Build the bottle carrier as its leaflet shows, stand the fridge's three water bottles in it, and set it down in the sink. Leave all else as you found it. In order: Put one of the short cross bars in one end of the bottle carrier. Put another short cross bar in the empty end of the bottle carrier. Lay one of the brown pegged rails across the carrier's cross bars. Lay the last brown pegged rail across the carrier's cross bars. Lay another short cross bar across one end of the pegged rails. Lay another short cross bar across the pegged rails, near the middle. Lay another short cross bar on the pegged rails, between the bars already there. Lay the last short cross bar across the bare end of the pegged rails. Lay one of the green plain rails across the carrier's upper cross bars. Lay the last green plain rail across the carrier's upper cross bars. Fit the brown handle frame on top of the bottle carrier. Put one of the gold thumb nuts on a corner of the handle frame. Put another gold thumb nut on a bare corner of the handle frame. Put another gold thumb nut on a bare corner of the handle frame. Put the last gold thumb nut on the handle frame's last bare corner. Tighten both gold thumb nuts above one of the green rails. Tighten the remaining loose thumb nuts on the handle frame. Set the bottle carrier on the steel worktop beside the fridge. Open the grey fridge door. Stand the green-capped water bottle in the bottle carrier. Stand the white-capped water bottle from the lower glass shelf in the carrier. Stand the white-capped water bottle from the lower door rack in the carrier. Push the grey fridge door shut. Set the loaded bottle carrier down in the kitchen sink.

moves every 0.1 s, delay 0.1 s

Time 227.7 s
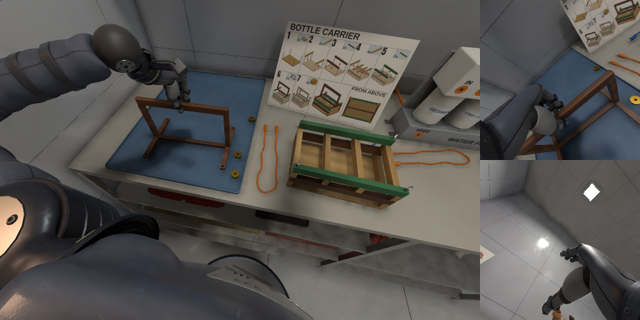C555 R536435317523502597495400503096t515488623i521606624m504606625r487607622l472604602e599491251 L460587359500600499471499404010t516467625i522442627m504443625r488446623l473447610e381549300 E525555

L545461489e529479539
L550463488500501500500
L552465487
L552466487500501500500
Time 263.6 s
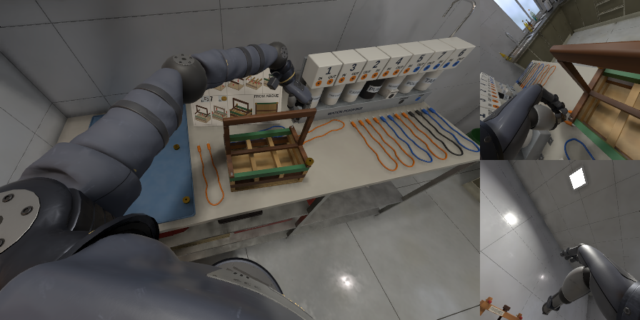C555 R536434317523502597496400503096t515488623i521606624m504606625r487607622l472604602e598491251 L552618380500600500405500531000t515456624i523447625m506447625r490460563l479460556e472556340 E525555

Lr500499498
hold
hold
hold
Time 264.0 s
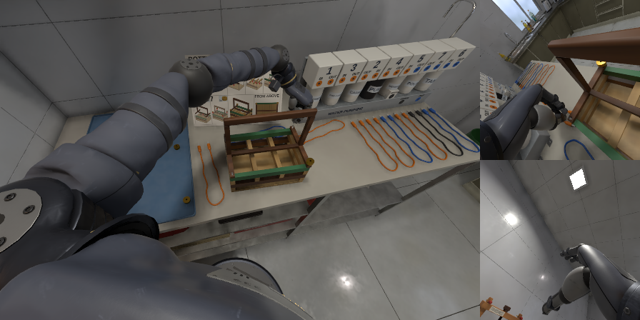C555 R536434317523502597495400503096t515488623i521606624m504606625r487607622l472604602e599491251 L553620381500600499405501532000t515456624i523447625m506447625r490459561l478459555e476558338 E525555

hold
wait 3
Lt500499500i500498501m500503498
Lt500514503i501483504m499510489r500500501
Lt499530504i498467503m498514472r500500502l501501501
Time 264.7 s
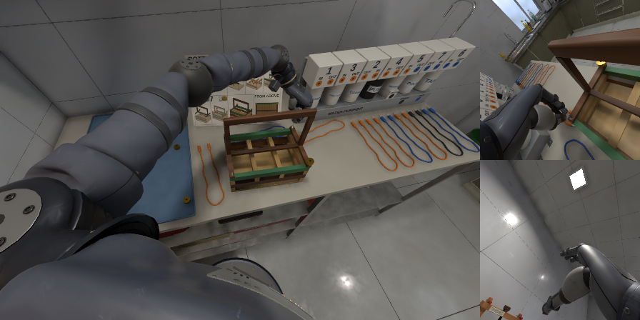C555 R536434317523502597495400503096t515488623i521606624m504606625r487607622l472604602e599491251 L553620381500600499405500532000t515456624i523446626m506447625r490459560l478459555e476558339 E525555

Lt497545500i493459498m499509460l500500502
Lt500541496i494470496m501499464r500500502l500500502
Lt501527495i494480495r500500502l500500502
hold
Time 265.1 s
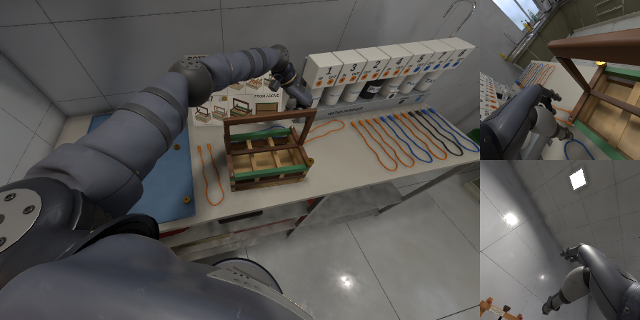C555 R536434317523502597495400503096t515488623i521606624m504606625r487607622l472604602e599491251 L553620381500600499405500532053t513499626i518403627m505460583r490459563l478460557e476557339 E525555

Lm500499498r500500502l500500501
Ll500500501
Lt500496501i499501500r500501502l501501502
L498494500500499500500t500486502i499510502
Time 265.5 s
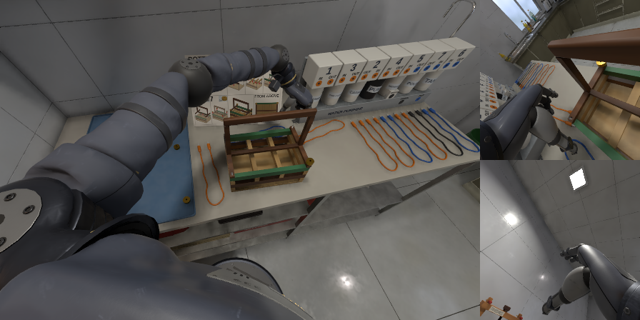C555 R536434317523502597495400503096t515488623i521606624m504606625r487607622l472604602e599491251 L553620381500600499405500532071t515512623i515394624m506456575r490459565l478460559e476558339 E525555

L495485500499498500500t500484501i500511501e489488503
L478485501496494498500t500488500i500515501e468485508
L457494500492488497500t500491499i500512500
L440502501489483496500t500488500i500512500
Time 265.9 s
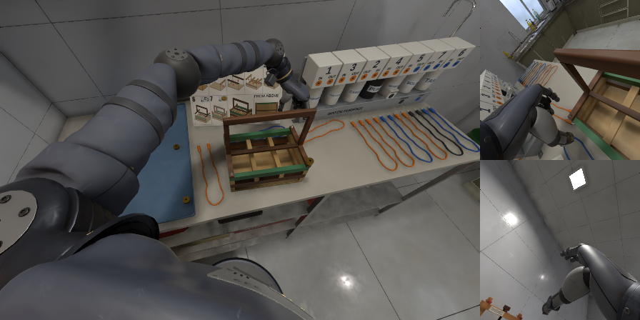C555 R536434317523502597496400503096t515488623i521606624m504606625r487607622l472604602e598491251 L547615381502600496403503526046t515495625i515410625m506456575r490460566l479461560e469554340 E525555

L434507501488481496500t500487500i500511500
L433509501487481496500t500495500i500510500e430504493
L435511500487482496500t500498500i500505500e437504488
L437511500488482496500t500498500i500503500e442507484
